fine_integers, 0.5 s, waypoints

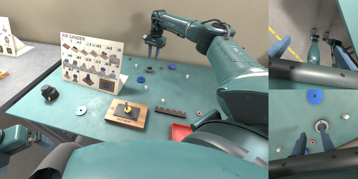R 575 -451 155, -1 3 -100, 91 42 0, 36. L 318 201 154, -1 0 -100, 0 -100 0, 110. Base. Head -30 48. Camera 98 -39 530, 58 -33 -74, -50 -87 0
57541,-45145,15493,-16804,-26243,-229,3565,31797,20058,15353,-31398,-21,122,11000,0,0,0,-5237,8383

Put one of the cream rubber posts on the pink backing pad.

63982,-44685,11485,-8767,-33337,1332,3565,31791,20047,15360,-31400,-21,122,11000,-4,2,0,-5235,8381
